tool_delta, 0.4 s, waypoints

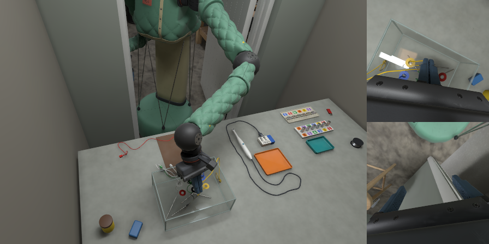R -343 1004 1345, 4 99 -16, 97 -8 -22, 110. L 99 753 399, 23 90 -38, -84 0 -53, 1. Camera 1678, 5 72 69, 100 -6 0

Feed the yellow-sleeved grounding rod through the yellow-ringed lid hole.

R500500500 L502479496500500500502
